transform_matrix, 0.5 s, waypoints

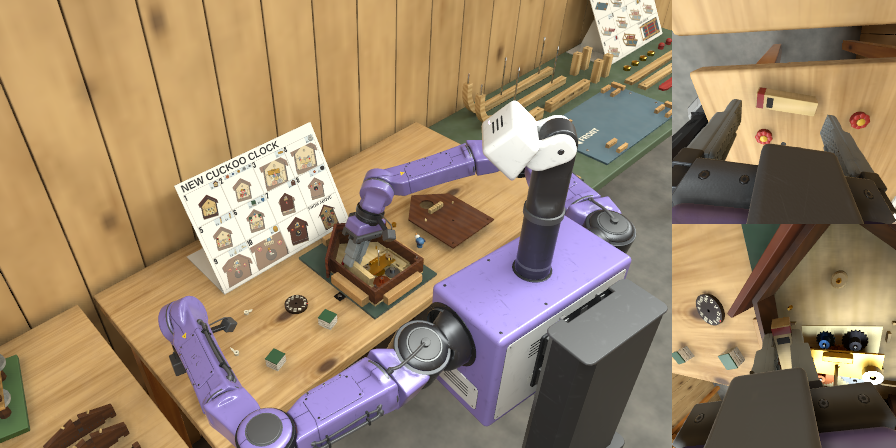R 526 63 917, 4 36 -93, 14 -92 -36, 19. L 413 535 904, 0 1 -100, 99 -12 0, 94. Base. Camera -460 726 2031, 65 -41 -64, -57 -82 -5
right matrix: 0.989 0.145 0.040 0.526 0.120 -0.923 0.365 0.063 0.090 -0.356 -0.930 0.917; gripper: 0.019
left matrix: 0.121 0.993 0.000 0.413 0.993 -0.121 0.006 0.535 0.006 -0.001 -1.000 0.904; gripper: 0.094
base: 0.000 0.000 0.000

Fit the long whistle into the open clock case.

right matrix: 0.989 0.144 0.039 0.528 0.120 -0.923 0.365 0.065 0.089 -0.356 -0.930 0.900; gripper: 0.000
left matrix: 0.133 0.991 0.002 0.413 0.991 -0.133 0.001 0.535 0.002 0.002 -1.000 0.904
